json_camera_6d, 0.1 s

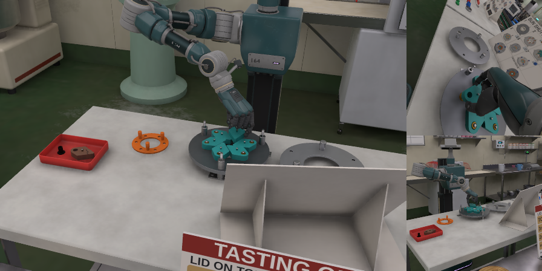R 112 -19 1264, -4 83 56, 75 39 -54, 27, tips 15 18 124, 15 75 125, 6 45 62, -10 43 55, -22 42 51. Base. Camera 718, 2 -85 -52
{"arm": {"position": [0.112, -0.019, 1.264], "rotation": [0.661, -0.397, 0.637, 0.750, 0.389, -0.535], "gripper": 0.027, "thumb": [0.015, 0.018, 0.124], "index": [0.015, 0.075, 0.125], "middle": [0.006, 0.045, 0.062], "ring": [-0.010, 0.043, 0.055], "little": [-0.022, 0.042, 0.051]}, "base": [0.000, 0.000, 0.000]}

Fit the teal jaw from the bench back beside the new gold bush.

{"arm": {"position": [0.113, -0.016, 1.265], "rotation": [0.661, -0.392, 0.640, 0.750, 0.385, -0.538], "gripper": 0.012, "thumb": [0.016, 0.038, 0.120], "index": [0.017, 0.056, 0.121], "middle": [0.006, 0.045, 0.062], "ring": [-0.010, 0.043, 0.056], "little": [-0.021, 0.041, 0.051]}, "base": [0.000, 0.000, 0.000]}
